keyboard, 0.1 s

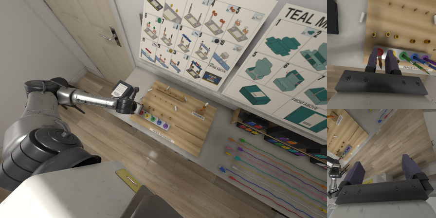R 348 218 -143, 0 100 0, 50 0 -87, 94. L -161 667 277, 21 91 37, 87 0 -49, 22. Base. Head 37 69. Camera 813, 0 93 36, 100 0 0

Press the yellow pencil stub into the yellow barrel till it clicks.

L> d5 r9 w9
